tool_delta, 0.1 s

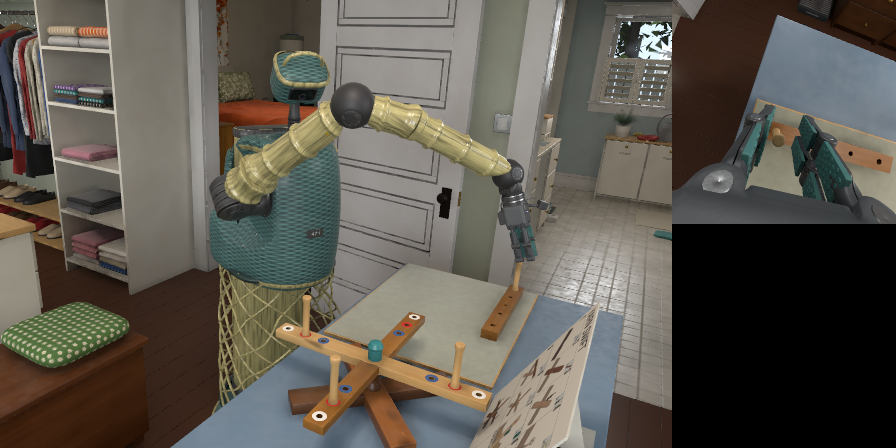R 563 518 1401, 31 94 -18, -48 -1 -88, 34. Base. Camera 669, 1 31 95, 100 -5 0

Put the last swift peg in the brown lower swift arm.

R499500502 B500500500
